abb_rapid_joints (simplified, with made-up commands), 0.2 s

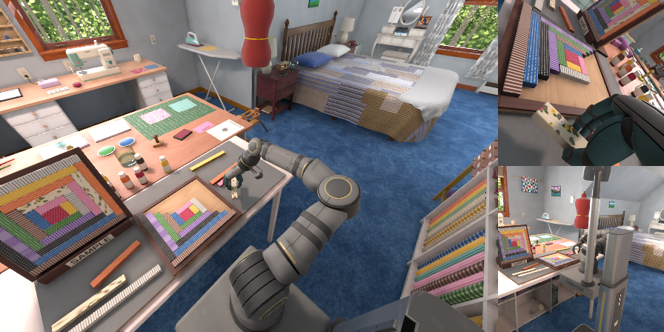R joints 106 69 83 103 -39 60 -65, 386 -225 64, -2 -3 -100, 67 74 -4, 18, tips 13 24 104, 20 55 105, 6 55 105. Torso joints 554. Base. Camera -5 98 670, 49 -52 -70, -73 -69 0
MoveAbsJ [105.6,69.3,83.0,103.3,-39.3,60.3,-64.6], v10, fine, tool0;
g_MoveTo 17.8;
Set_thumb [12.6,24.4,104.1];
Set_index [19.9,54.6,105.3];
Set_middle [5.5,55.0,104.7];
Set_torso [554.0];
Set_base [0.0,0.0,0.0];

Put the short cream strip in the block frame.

MoveAbsJ [102.1,60.5,82.2,109.3,-39.9,50.9,-48.6], v200, fine, tool0;
g_MoveTo 3.3;
Set_thumb [13.5,34.2,101.7];
Set_index [19.1,48.8,103.8];
Set_middle [5.3,50.7,103.3];
Set_base [0.0,-0.2,0.0];
